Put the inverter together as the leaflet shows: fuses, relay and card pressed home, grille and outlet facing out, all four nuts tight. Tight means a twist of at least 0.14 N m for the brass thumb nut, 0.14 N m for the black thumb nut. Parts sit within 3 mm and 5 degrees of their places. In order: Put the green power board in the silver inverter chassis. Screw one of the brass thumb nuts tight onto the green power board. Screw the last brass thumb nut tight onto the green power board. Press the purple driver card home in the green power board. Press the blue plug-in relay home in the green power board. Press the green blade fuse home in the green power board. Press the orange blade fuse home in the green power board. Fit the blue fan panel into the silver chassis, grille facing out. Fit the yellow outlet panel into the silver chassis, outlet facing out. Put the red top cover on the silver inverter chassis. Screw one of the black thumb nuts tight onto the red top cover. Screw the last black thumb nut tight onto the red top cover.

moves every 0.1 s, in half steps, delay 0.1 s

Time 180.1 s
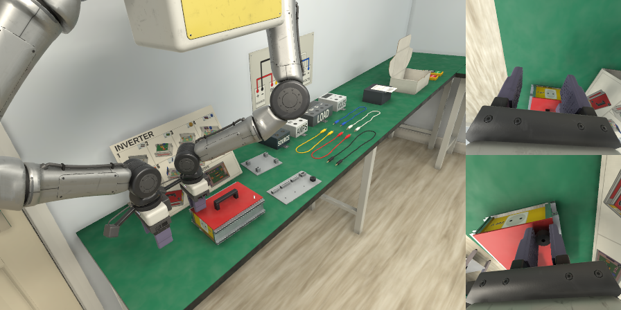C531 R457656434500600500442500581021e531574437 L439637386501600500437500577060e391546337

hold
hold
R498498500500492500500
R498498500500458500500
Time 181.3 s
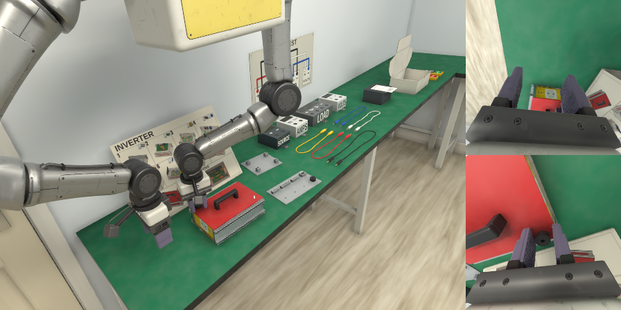C531 R457655434500600500416500446029e528581463 L439637386501600500437500577060e391546337

R500502498498380500500e463504572
R500500500500380500500
R498500502500380500500
R500500498500382498500e448490559
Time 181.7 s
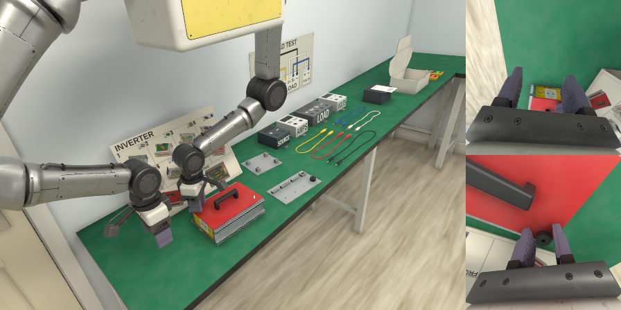C531 R457656434499600501490501401029e520582479 L439637386501600500437500577060e391546337

R500500500500382498500
R498498500500380500500
R500498500498380500500
R500500498498380498500e433478543
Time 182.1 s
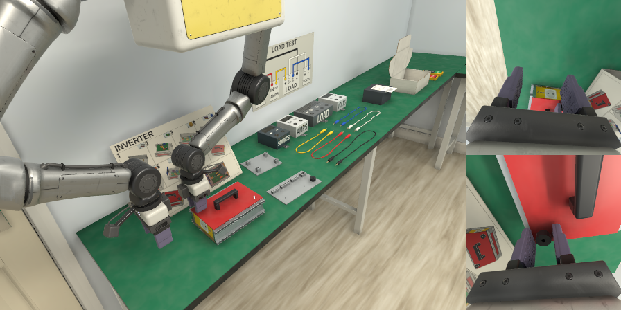C531 R457655434499600500571501430029e508580490 L439637386501600500437500577060e391546337

R498500500500380500500
R498500500500380500500
R500500500500380500500
R498500500500380500500e426464518
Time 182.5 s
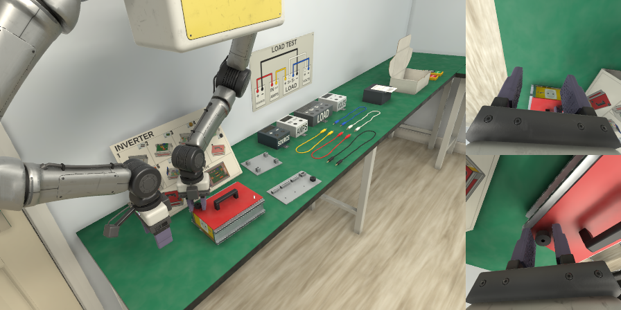C531 R457656434500600500599500512029e494575498 L439637386501600500437500577060e391546337

R498498500500380500500
R500498500500384498500
R502500500500386498500e455476500
R500500500500386500500e482490499
